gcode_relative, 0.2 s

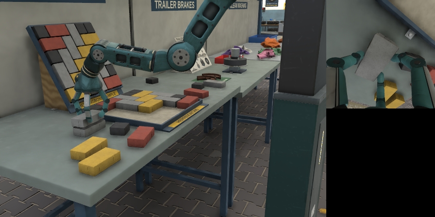R 541 213 61, 0 0 -100, -99 -16 0, 65, tips 0 -51 152, 31 18 151, -30 17 150. Base. Camera -312 928 414, 57 -77 -29, -81 -59 -2

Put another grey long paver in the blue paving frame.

G91 G1 X-1.0 Y-1.9 Z6.8 A-0.1 B0.2 C-0.5 S49.5
M100 (index) 1.0 -2.0 0.0
M100 (middle) 0.0 -1.0 0.0
